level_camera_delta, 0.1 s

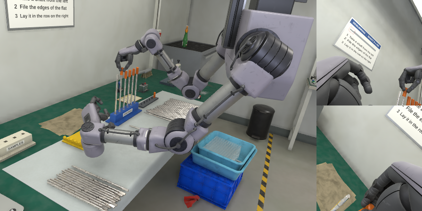R -145 349 1305, -16 98 8, -98 -17 11, 4, tips 15 37 124, 21 54 125, 5 57 126, -12 43 56, -28 40 51. L -182 447 1025, 30 9 95, 71 64 -29, 9, tips 15 -29 108, 22 -63 109, 5 -43 74, -11 -40 66, -27 -38 59. Base. Camera 646, 4 38 93, 99 -11 0

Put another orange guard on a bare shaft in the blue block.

R498503499499500491496t501515495i500496498m500488494r500500500l500500500 L500500500500500500499t500500500i500500500m500500499r500500500l500500500 B500500500
